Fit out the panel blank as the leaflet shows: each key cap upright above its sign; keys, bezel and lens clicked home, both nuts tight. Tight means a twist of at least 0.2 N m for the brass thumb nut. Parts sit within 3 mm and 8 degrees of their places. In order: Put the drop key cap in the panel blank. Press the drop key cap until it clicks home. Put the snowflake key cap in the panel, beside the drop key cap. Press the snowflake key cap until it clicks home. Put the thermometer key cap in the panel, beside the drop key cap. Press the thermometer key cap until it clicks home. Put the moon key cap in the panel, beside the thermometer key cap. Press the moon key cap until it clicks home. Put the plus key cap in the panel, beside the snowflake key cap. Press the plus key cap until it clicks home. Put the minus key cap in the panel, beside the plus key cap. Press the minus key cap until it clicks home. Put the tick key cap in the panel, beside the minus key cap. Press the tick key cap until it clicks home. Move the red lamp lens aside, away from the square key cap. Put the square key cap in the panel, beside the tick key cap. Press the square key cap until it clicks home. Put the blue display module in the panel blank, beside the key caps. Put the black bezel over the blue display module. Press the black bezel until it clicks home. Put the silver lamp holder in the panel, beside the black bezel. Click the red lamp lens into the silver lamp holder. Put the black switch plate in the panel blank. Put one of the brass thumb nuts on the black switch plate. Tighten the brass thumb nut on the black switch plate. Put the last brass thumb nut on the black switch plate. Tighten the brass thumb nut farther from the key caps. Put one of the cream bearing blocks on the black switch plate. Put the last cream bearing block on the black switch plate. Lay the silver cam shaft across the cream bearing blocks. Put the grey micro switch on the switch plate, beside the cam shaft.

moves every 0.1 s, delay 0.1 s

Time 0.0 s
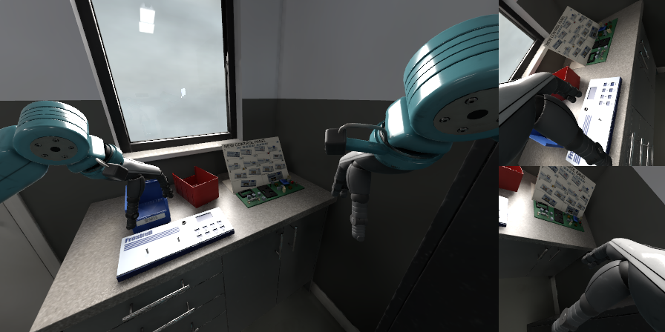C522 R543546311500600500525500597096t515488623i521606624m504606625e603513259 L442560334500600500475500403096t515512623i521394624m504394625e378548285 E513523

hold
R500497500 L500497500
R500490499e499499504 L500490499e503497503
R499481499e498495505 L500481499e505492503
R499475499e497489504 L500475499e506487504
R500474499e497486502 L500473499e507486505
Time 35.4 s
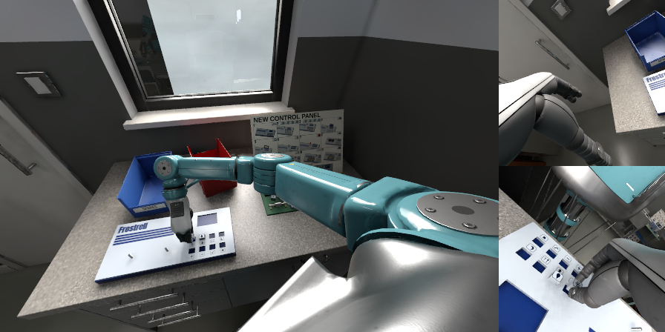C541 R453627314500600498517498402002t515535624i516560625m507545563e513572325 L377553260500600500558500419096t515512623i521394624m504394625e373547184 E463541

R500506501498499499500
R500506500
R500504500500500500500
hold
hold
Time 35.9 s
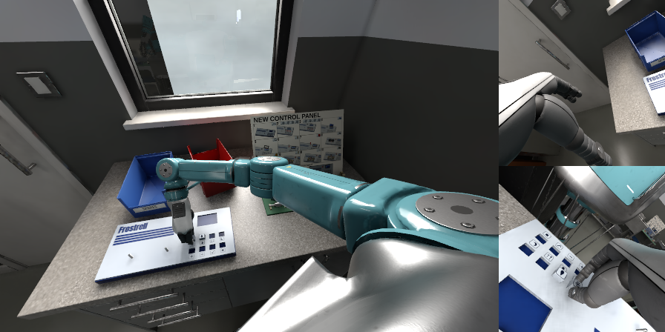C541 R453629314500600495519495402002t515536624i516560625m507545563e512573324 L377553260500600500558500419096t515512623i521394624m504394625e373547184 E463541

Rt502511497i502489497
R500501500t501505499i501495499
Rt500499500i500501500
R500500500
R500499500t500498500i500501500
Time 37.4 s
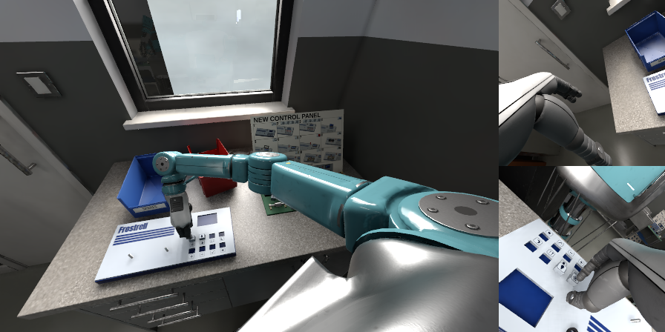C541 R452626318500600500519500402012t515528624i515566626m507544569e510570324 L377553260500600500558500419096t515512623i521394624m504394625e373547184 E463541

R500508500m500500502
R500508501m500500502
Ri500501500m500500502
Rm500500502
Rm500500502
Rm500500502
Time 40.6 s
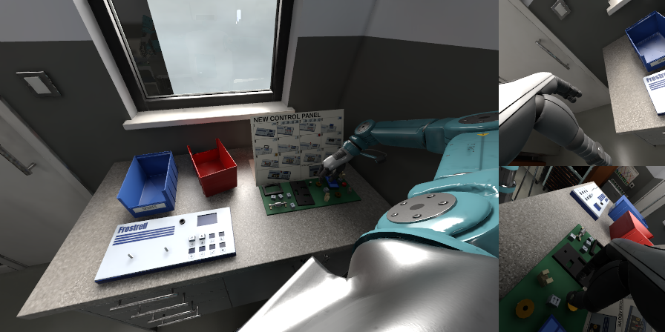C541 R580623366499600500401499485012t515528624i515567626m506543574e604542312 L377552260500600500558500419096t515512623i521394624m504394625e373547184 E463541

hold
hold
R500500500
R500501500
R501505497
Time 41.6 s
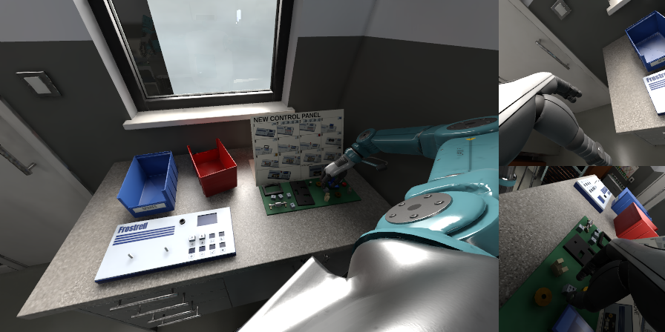C541 R582630365500600500401500486012t515528624i515567626m506543574e604545313 L377552260500600500558500419096t515512623i521394624m504394625e373547184 E463541

R500510500
R500507500
hold
hold
hold
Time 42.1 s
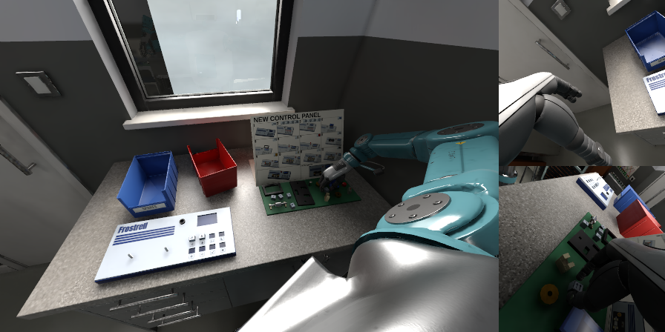C541 R582633365500600500401500486012t515528624i515567626m506543574e603547313 L377552260500600500558500419096t515512623i521394624m504394625e373547184 E463541

Rt500503500i500496500
R500500500500499500500t500505500i500494500
Rt500505500i500493500
R500500500500500500500t500505500i500493500
Rt500505500i501493500
Rt500502499i500496499
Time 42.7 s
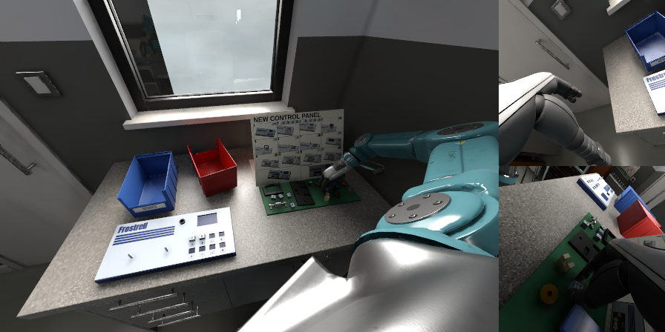C541 R582633365500600500401500485004t515533625i515560627m506543574e603547313 L377552260500600500558500419096t515512623i521394624m504394625e373547184 E463541

Rt501507498i502492497m500500498
R500499500t501512496i502487495m500500497
R500494500500501500500t501514496i502487495
R500486500t501515495i502487495m500500497
R497476499500499500500m500500497
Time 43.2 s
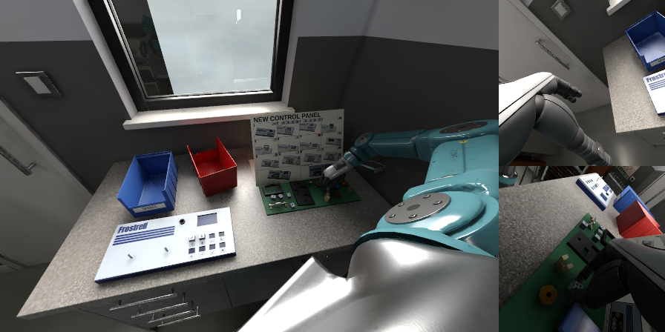C541 R582632364500600500401500486003t515533624i516558626m506543572e603546313 L377552260500600500558500419096t515512623i521394624m504394625e373547184 E463541

R491469496500496500500m500500497
R475471489500491500500i502486495m500500497
R458479481500486500500
R447488476500482501500t502513496m500500497
R444494474500480501500
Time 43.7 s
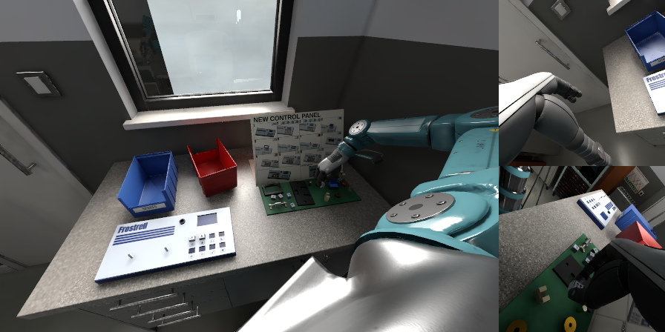C541 R569619359501600500404501471002t515534624i516558626m506544568e606537310 L377552260500600500558500419096t515512623i521394624m504394625e373547184 E463541

R443498474499478501500
R443499474499477500500m500500497
R443500474500476500500
R443500474500475501500e476532520
R443500475499474501500t501513496m500501498e469531523
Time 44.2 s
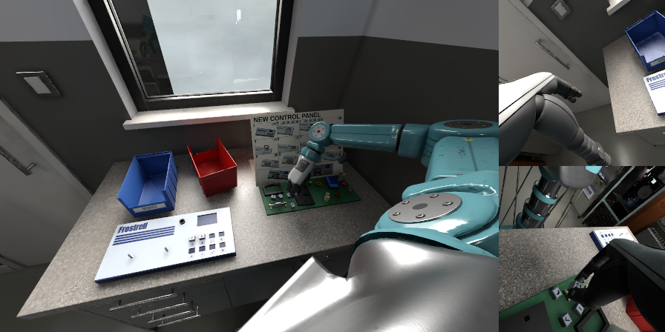C541 R535618344500600500428500431002t515534624i516558626m507544564e599550317 L377553260500600500558500419096t515512623i521394624m504394625e373547184 E463541

R444500475500474500500e461533524
R444500474500474500500e455532523
R444500474500474501500
R443500474500475500500
R443500474500476500500
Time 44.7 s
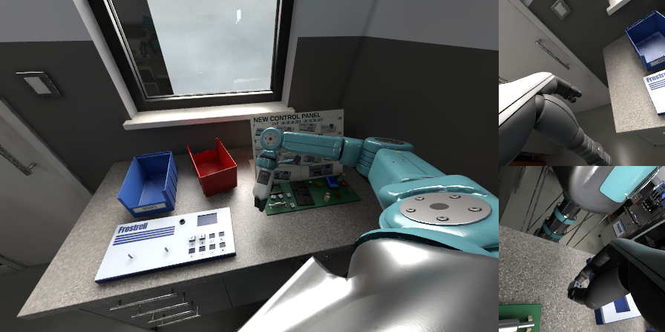C541 R508618333500600500464500407003t515534624i516558626m507545562e580563328 L377553260500600500558500419096t515512623i521394624m504394625e373547184 E463541

R443500474500477500500
R443501474500479500500
R446505475500481500500e435508501
R451510477500484501500e441505496
R464516483500488501500
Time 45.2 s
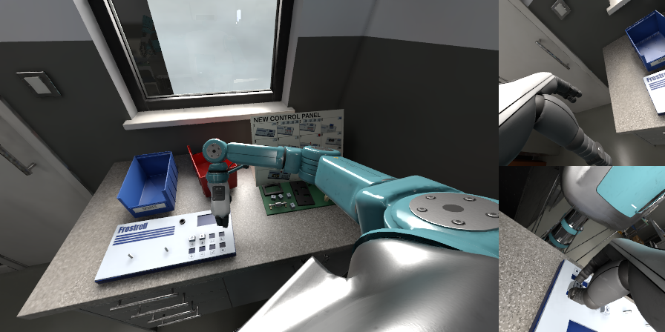C541 R476620319500600500505500400003t515534624i516558626m507545562e539572332 L377553260500600500558500419096t515512623i521394624m504394625e373547184 E463541

R477519489500492501500
R489514494
hold
hold
hold
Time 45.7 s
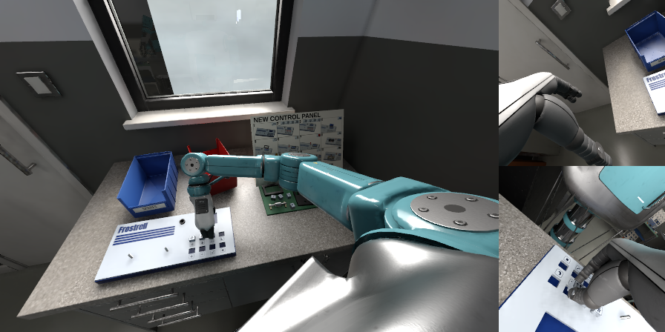C541 R469626316500600500513500401003t515534624i516558626m507545562e531575330 L377553260500600500558500419096t515512623i521394624m504394625e373547184 E463541

R500501501499499500500
R500504501497498499500
R500506501496498499500
R500506501497499499500
R500505501
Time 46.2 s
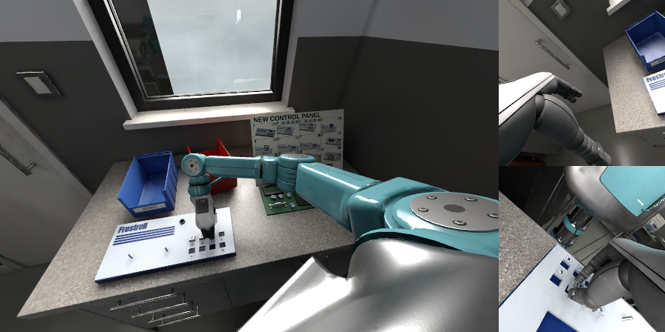C541 R469628316501600495515495401003t515534624i516558626m507545562e530576329 L377553260500600500558500419096t515512623i521394624m504394625e373547184 E463541

R500505500
R500504500
hold
hold
Ri502487496
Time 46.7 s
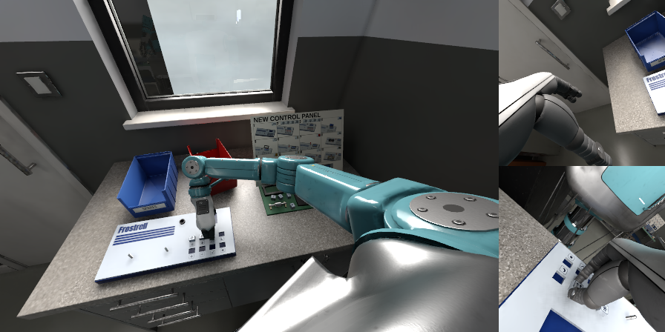C541 R469629316501600495515495401003t515534624i516558626m507545562e529576329 L377553260500600500558500419096t515512623i521394624m504394625e373547184 E463541

Rt500506498i501494498
R500501500t500499500i500500499
Ri500501500
R500500500t500498500i500501500
R500499500t500497500i500502500
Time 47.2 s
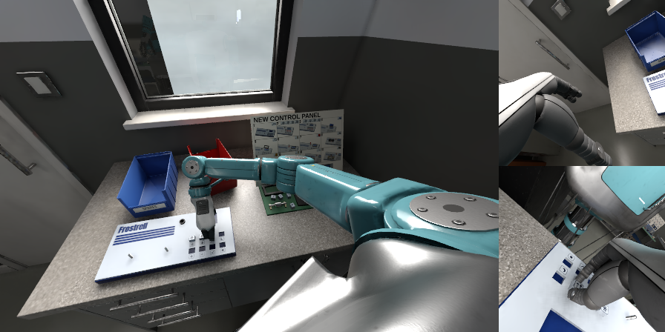C541 R469629316501600495515495401005t515533624i515561626m507545562e529576329 L377553260500600500558500419096t515512623i521394624m504394625e373547184 E463541

R500498500t500496500i500503500
R500494500t500494500i499506500m500500502
R500490501t500497500i500504500m500499507
R498490505501499500500m500499505
R496493509502500500500m500499508
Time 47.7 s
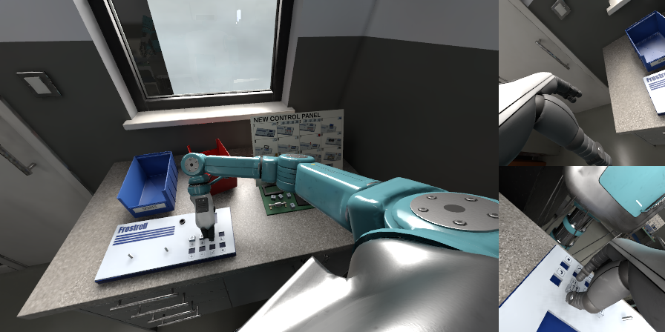C541 R469626317501600495515495401013t515527624i515566626m507544566e530575329 L377553260500600500558500419096t515512623i521394624m504394625e373547184 E463541

R495497510503500501500m500501504
R496501509504500501500m499501504
R497504506m499500502
R499507503m500500502
R500507500
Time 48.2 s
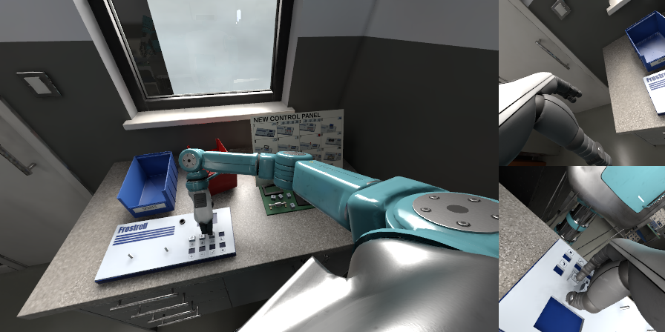C541 R467626321500600500515500401012t515527624i516566626m506544572e528573330 L377553260500600500558500419096t515512623i521394624m504394625e373547184 E463541

R500508500m500500502
Ri499501500
hold
Ri499502500
hold
Ri499502501
R500503501t500501500i500501501
R500496501t500506499i500497500m500500498
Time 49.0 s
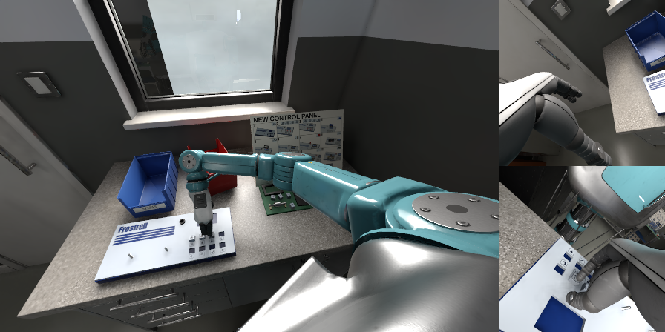C541 R467627321500600499515499401012t515527624i516565625m506544574e527574330 L377553260500600500558500419096t515512623i521394624m504394625e373547184 E463541

R507489504501504500500t501511498i501491498m500500497
R520482508500510501500t501512497i501489497m500500497
R536483513500517501500t500496501i500503501m500500502
R549489518500525500500t499492502i499507502m500500502e567493509
R555495521500530500500
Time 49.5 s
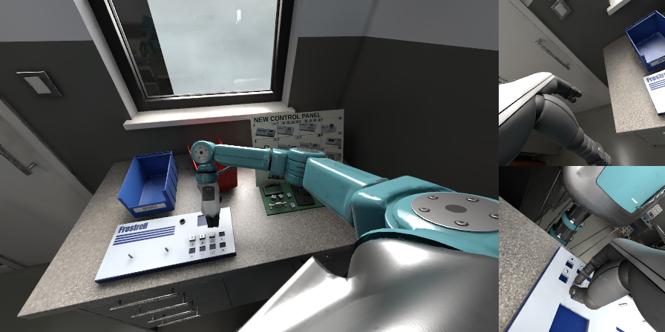C541 R478620325500600501497501400002t516535623i516560624m506544573e547572333 L377553260500600500558500419096t515512623i521394624m504394625e373547184 E463541

R557498522499534500500m500500501
R557499521499536500500
R556500521499537500500
R556500522500537500500
R557500523500536500500
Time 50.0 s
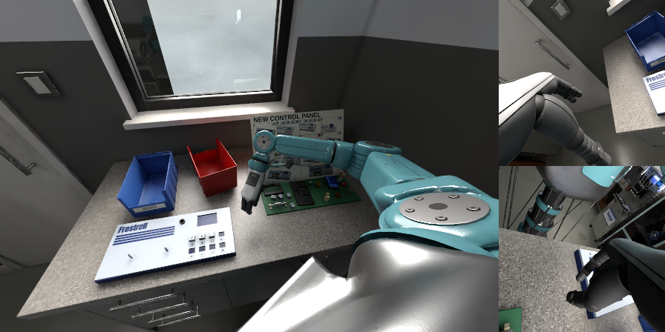C541 R508619336500600500437500422011t515528625i515565626m506544575e587561324 L377552260500600500558500419096t515512623i521394624m504394625e373547184 E463541

R557501522500533500500
R556502521500530500500
R549505519500525500500
R538510515500518500500
R524511510500511500500
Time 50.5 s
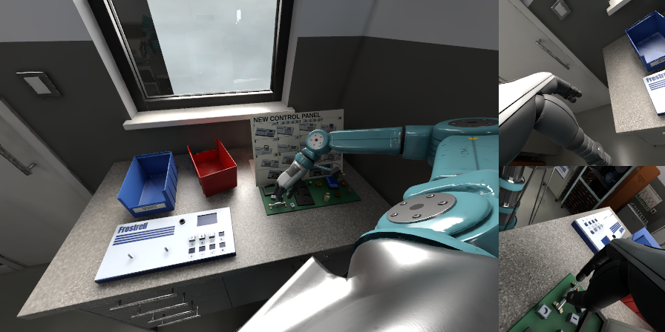C541 R536621346500600500406500467011t515528625i515565626m506544575e604541312 L377553260500600500558500419096t515512623i521394624m504394625e373547184 E463541

R511507505
R503502501500501499500
hold
hold
hold
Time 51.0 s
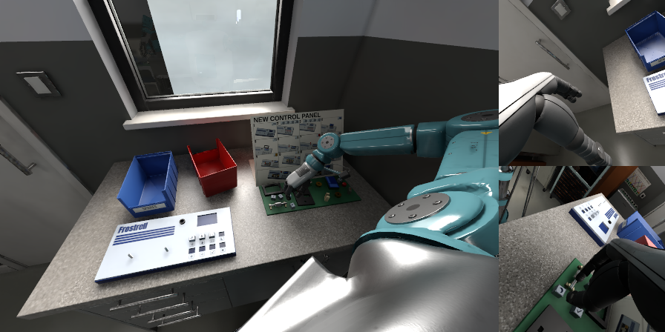C541 R541623347500600500404500473011t515528625i515565626m506544575e605540312 L377553260500600500558500419096t515512623i521394624m504394625e373547184 E463541

hold
hold
R499500499
hold
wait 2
R501505497
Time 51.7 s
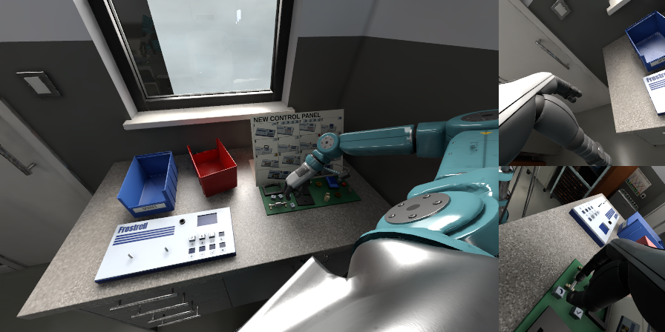C541 R541623347500600500404500473011t515528625i515565626m506544575e605540312 L377553260500600500558500419096t515512623i521394624m504394625e373547184 E463541

R502510495
R502514495
R501516497
R501516498
R500513499500499500500
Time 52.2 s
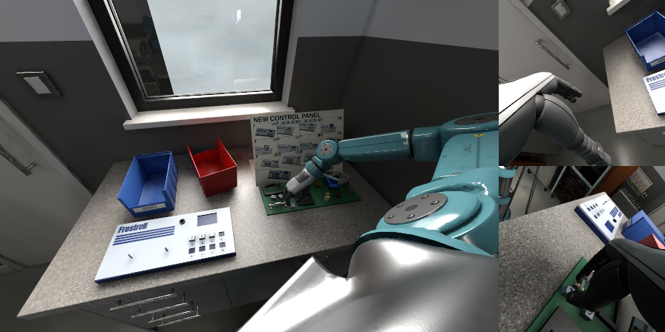C541 R541630345500600500404500473011t515528625i515565626m506544575e604543312 L377553260500600500558500419096t515512623i521394624m504394625e373547184 E463541

R500510499
R500507500
hold
hold
hold
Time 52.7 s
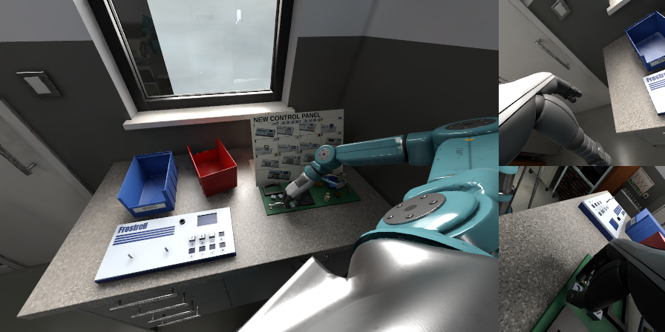C541 R541633345500600500404500472011t515528625i515565626m506544575e604545313 L377553260500600500558500419096t515512623i521394624m504394625e373547184 E463541

Rt500507500i500495500
R500500500500499500500
Ri500494500
R500500500500501500500t500506500i500494500
R500500500500501500500t501505498i501495498m500500499
R500500500500499500500t501510496i502491496m500500497
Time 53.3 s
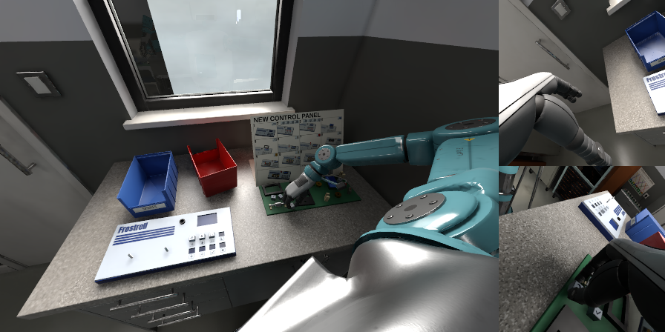C541 R541633345500600500404500472003t515534625i515560626m506544574e604545313 L377553260500600500558500419096t515512623i521394624m504394625e373547184 E463541

R500500500500499500500t501514495i502487495
R500499500500501500500m500500497
R500493500t501513496m500500497
R499486500500500500500m500500497
R494475498500495500500m500500497
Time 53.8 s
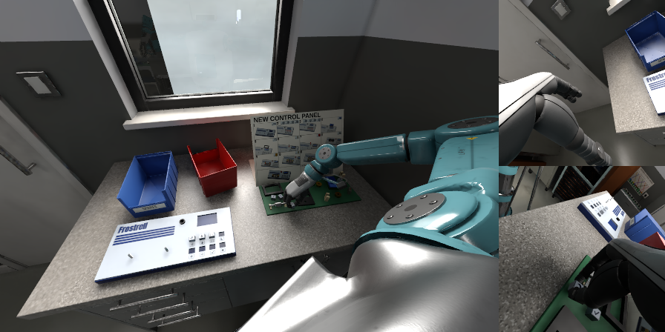C541 R541630345500600500404500472002t515535624i516559625m506544570e604543312 L377553260500600500558500419096t515512623i521394624m504394625e373547184 E463541

R487468494500490500500
R471472486500481500500m500500497
R455480480500473500500
R447489476499467500500e468544525
R446495476499464500500m500500497e456544529
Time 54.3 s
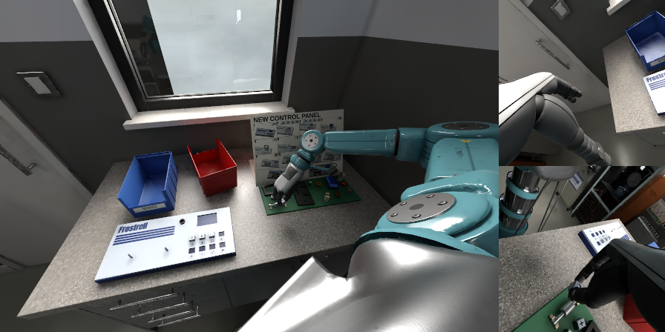C541 R524618337500600500422500438002t515535624i516559625m506544566e597552318 L377553260500600500558500419096t515512623i521394624m504394625e373547184 E463541

R446498476500462500500e445543529
R446500476500462500500e436539526
R446501475500463500500t502513496m500501498e429531521
R446501475500463500500e425523516
R447505475500466500500e425517509
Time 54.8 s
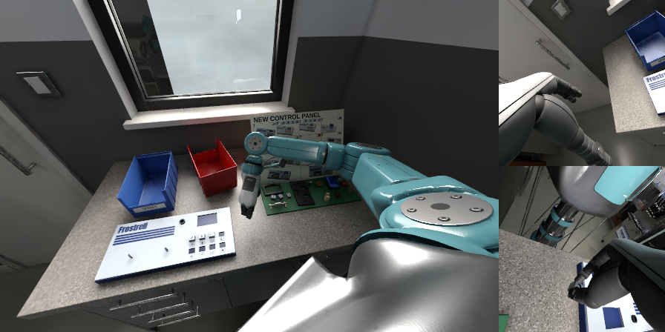C541 R498618326500600500473500404003t515535624i516559625m507545563e571568330 L377553260500600500558500419096t515512623i521394624m504394625e373547184 E463541

R450509476500470500500
R461516482500478500500
R474520488500485500500
R488514494500492501500
R497505498
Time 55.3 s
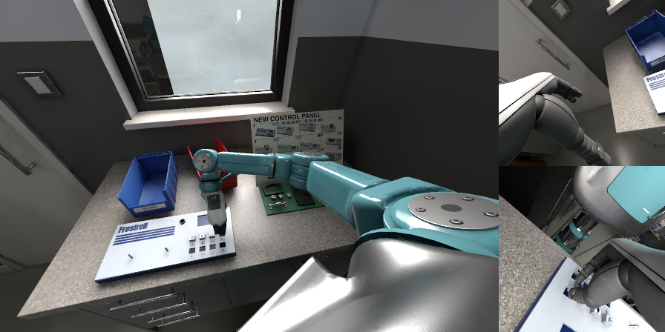C541 R477625317501600499516499401003t515535624i516559625m507545563e539575331 L377553260500600500558500419096t515512623i521394624m504394625e373547184 E463541

hold
hold
hold
R500501500499500500500
R500503501497500499500
R501505502495501499500
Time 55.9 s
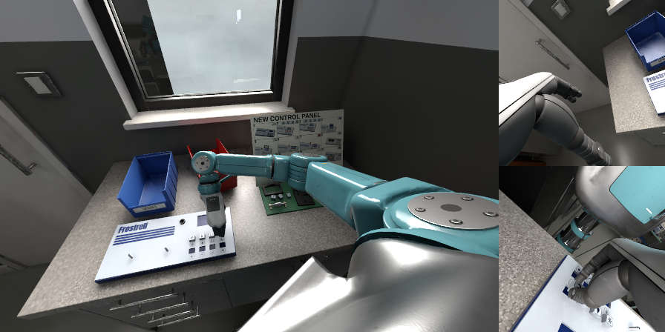C541 R477626317500600499517499401003t515535624i516559625m507545563e537576331 L377553260500600500558500419096t515512623i521394624m504394625e373547184 E463541

R501506502496501499500
R501506501
R500506500
R500504500
hold
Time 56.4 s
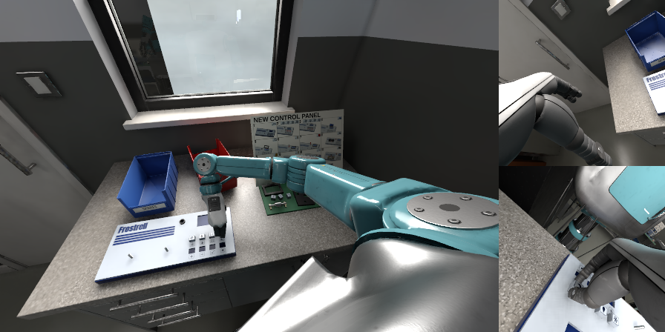C541 R477628318501600494516494401003t515535624i516559625m507545563e537577330 L377553260500600500558500419096t515512623i521394624m504394625e373547184 E463541

hold
hold
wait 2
R500500501
hold
hold
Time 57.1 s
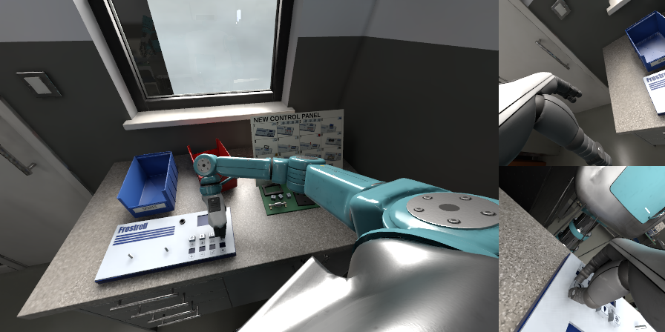C541 R477629318501600494516494401003t515535624i516559625m507545563e537577330 L377553260500600500558500419096t515512623i521394624m504394625e373547184 E463541

Rt502511497i502490497
Rt501505499i501496499
Rt500499500i500501500
hold
R500499500t500498500i499501500
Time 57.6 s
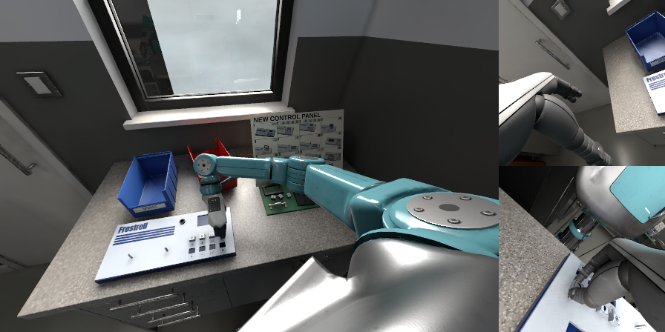C541 R477629318501600494516494401005t515533625i516561626m507545563e537577330 L377553260500600500558500419096t515512623i521394624m504394625e373547184 E463541

R500498500t500498500i499502500
R500494500t500495500i499504500m500500501
R500491501i500504500m500501503
R498491504501500500500m500499506
R496494507503500500500m500498508
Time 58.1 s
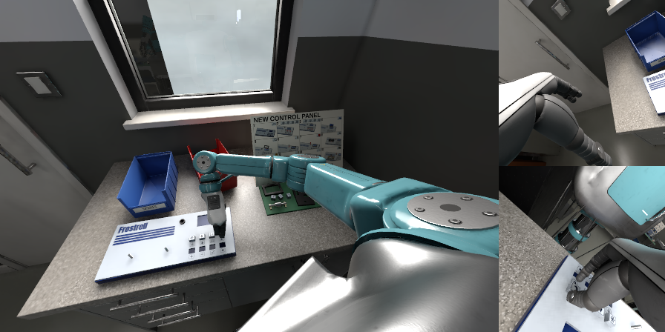C541 R477626319501600495516495401012t515528625i515566626m507546565e537576331 L377553260500600500558500419096t515512623i521394624m504394625e373547184 E463541

R495497509504500501500
R495501509504500501500m500501503
R496504506m500500502
R498507502m500500502
R500507500m499499503
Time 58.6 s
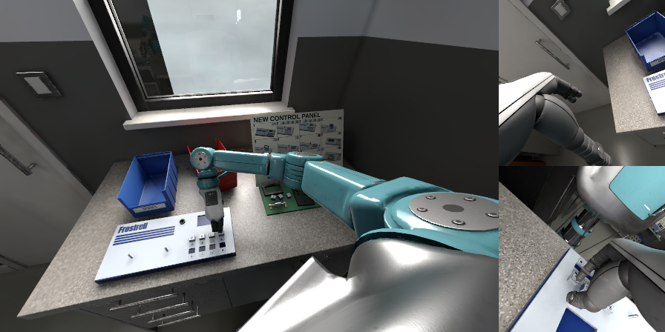C541 R475626322500600500516500401012t515528624i515566626m507544572e535575331 L377553260500600500558500419096t515512623i521394624m504394625e373547184 E463541

R501507500
R501507500
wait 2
R500501501i499502500
R502494502
R509486507501503500500
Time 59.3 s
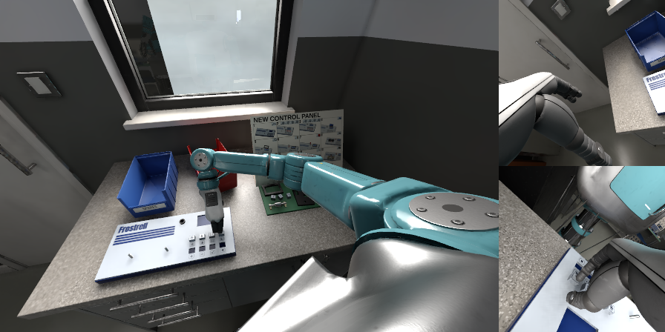C541 R475626322500600499516499401011t515528624i515566625m506543574e535575331 L377553260500600500558500419096t515512623i521394624m504394625e373547184 E463541

R518481513501507500500
R530485522500513500500i500499500
R539491530500518500500e547489506
R545496535500522500500
R547498536500524500500
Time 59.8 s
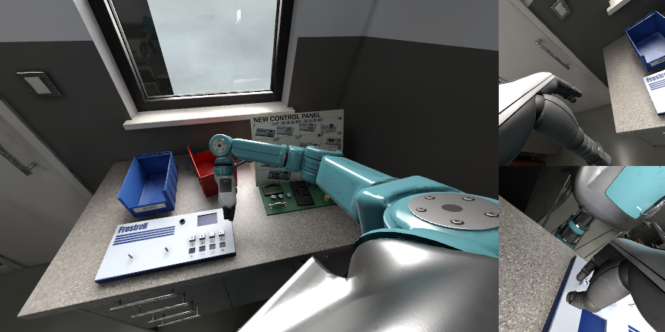C541 R489619333500600500494500400011t515528624i515566625m506543574e555570333 L377553260500600500558500419096t515512623i521394624m504394625e373547184 E463541

R548500536499525500500
R547500536500525500500
R545501535500522500500
R542503532500519500500
R533508525500514500500
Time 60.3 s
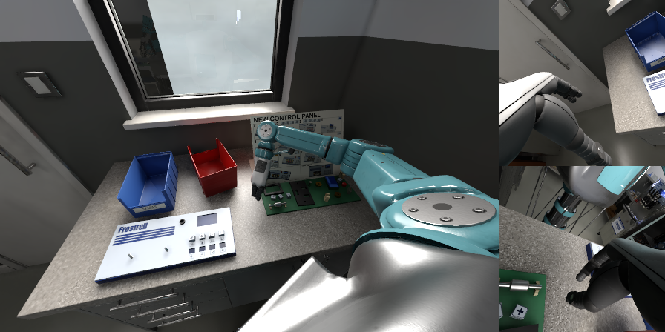C541 R514620351500600500453500412011t515528625i515565625m506543574e577565329 L377553260500600500558500419096t515512623i521394624m504394625e373547184 E463541

R524512518500509499500
R512509510501504499500
R504503503
R500500500500500500500
hold
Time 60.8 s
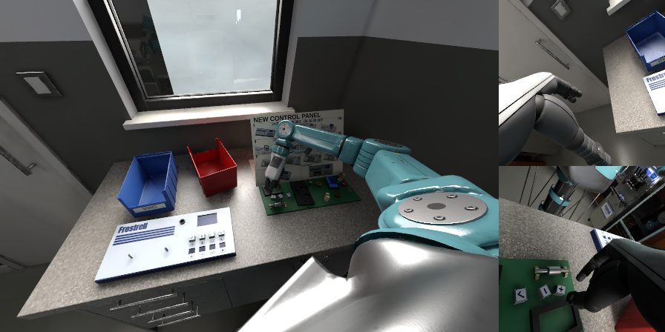C541 R523623357500600500443500418011t515528625i515565625m506543574e579565328 L377553260500600500558500419096t515512623i521394624m504394625e373547184 E463541

R500500500500500500500
R502503499
R504507497500499500500
R505511496
R504515497500499500500e501501499
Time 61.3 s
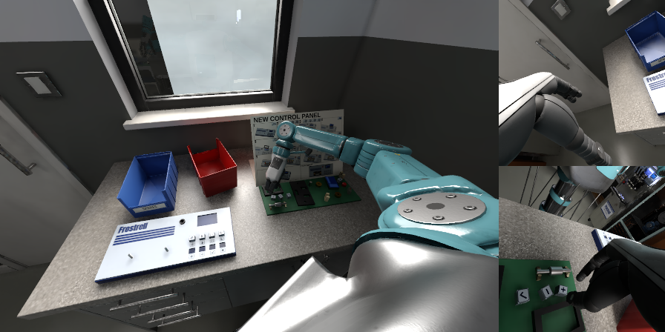C541 R524625357500600500443500418011t515528625i515565625m506543574e580565327 L377553260500600500558500419096t515512623i521394624m504394625e373547184 E463541

R502516498
R500514500
R500512500
R501508500
R501505500
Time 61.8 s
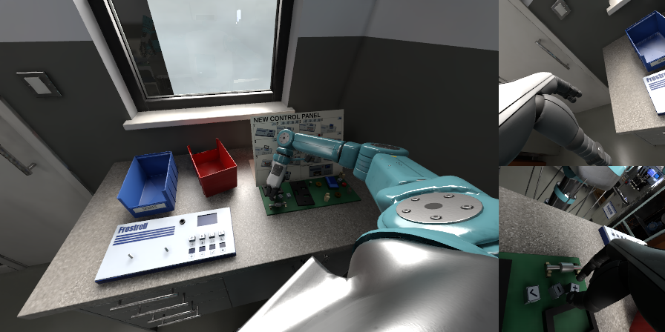C541 R525632356500600500444500417011t515528625i515565625m506543574e579567327 L377553260500600500558500419096t515512623i521394624m504394625e373547184 E463541

hold
hold
hold
R500500500500499500500t500505500i500495500
hold
Rt500505500i500495500
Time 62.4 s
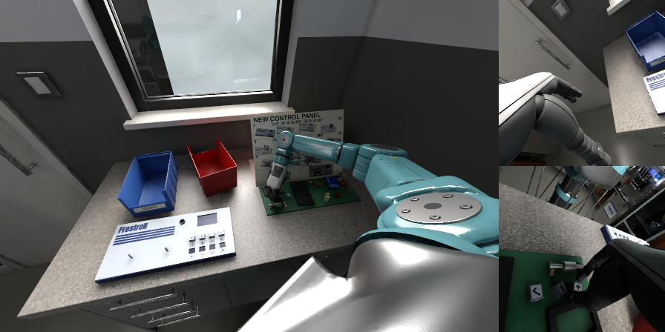C541 R525633356500600500445500417007t515531625i515562626m506543574e579567327 L377553260500600500558500419096t515512623i521394624m504394625e373547184 E463541

Rt500505500i501495500
Rt500502499i500498499
Rt500506498i501493498m500500498
Rt501511496i502489496m501500497
R499499500500501500500t501513496i502488496
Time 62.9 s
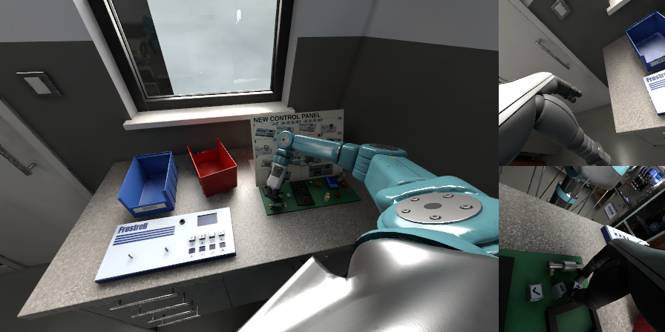C541 R525633356500600500445500417004t515533624i516560625m506544574e579567327 L377553260500600500558500419096t515512623i521394624m504394625e373547184 E463541

R500494500t501513496i502488496m500500497
R500487500m500500497
R496476497500498500500m500500497
R490469492500496500500m500500497
R476472482500494500500
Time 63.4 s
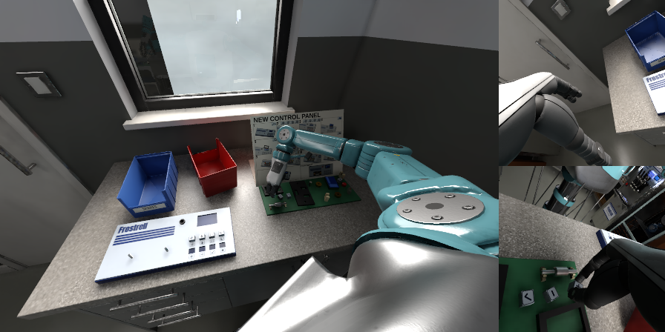C541 R523624354500600500446500416002t515534624i516559625m507544569e580564327 L377553260500600500558500419096t515512623i521394624m504394625e373547184 E463541

R462479471500491500500m500500497
R452488464500488500500
R449494461499486500500e468510509
R449498460499485500500m500500497e461511509
R449499460500485500500e456513507
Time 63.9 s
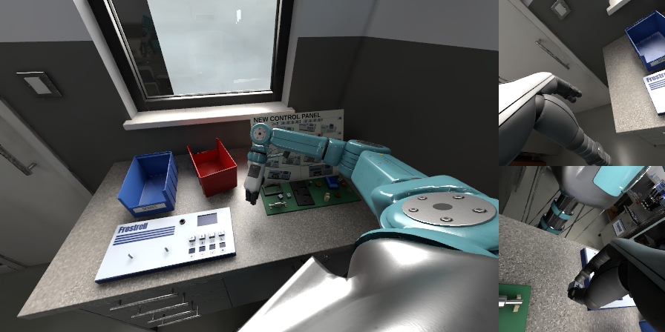C541 R499618337500600500466500406002t515534624i516559625m507544565e567568331 L377553260500600500558500419096t515512623i521394624m504394625e373547184 E463541

R449500460500484500500e451513504
R448500460500484501500m500501499e446511501
R448501460499485501500e444509497
R449502461499486500500
R452505463500488500500
